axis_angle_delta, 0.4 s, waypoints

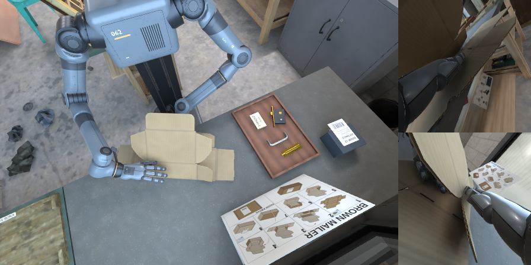R 523 -173 804, 10 26 -96, 38 88 28, 28, tips 57 103 74, 33 142 96, 6 152 102, -22 144 97. L 408 -25 762, 29 -14 -95, -71 64 -31, 28, tips 58 -103 74, 33 -142 98, 6 -152 103, -22 -144 97. Base. Camera 770 67 1690, -38 5 -92, 30 95 -7

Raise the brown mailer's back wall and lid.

right position: 3.8 -2.0 1.7; rotation: -0.82 -0.38 -0.43 1.6; gripper: 3.4; thumb: 1.6 -0.6 -0.1; index: 0.0 0.0 0.0; middle: 0.0 0.0 0.0; ring: 0.0 0.0 0.0
left position: 0.0 0.3 -0.8; rotation: 0.69 0.71 0.14 2.9; gripper: 1.3; thumb: 0.0 0.0 0.0; index: -0.1 0.7 0.7; middle: 0.0 0.6 0.7; ring: 0.0 0.0 0.1
base: 0.0 0.0 0.0
